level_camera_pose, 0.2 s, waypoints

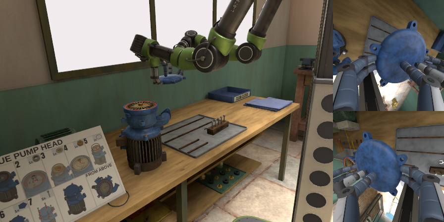R 34 207 1293, -28 90 -34, 59 44 68, 50, tips 0 -34 145, 12 33 146, -12 33 146. L -31 215 1205, 23 90 37, 47 -43 77, 50, tips 0 34 145, 12 -33 147, -12 -33 147. Base. Camera 592, -1 31 95, 100 4 0
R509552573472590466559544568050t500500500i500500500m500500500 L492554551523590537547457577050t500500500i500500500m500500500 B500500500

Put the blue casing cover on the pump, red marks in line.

R508551572471589465558545568034t500499500i500483497m500477494 L494553553523589539546455576035i500519495m500525495 B497524501
